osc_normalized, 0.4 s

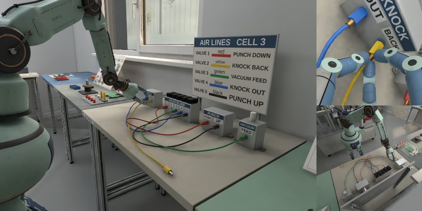R 589 280 47, 79 0 -62, 29 -88 37, 6, tips 0 -8 147, 14 8 147, -8 5 148. Base. Camera -2 -705 349, 55 79 -28, 82 -57 0

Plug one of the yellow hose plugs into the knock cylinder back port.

[0.016, -0.002, 0.005, 0.000, 0.000, 0.000, 1.00, 0.000, -0.005, -0.009, 0.000, 0.000, 0.000, 0.000, 0.000, 0.000, 0.000, 0.000, 0.000]
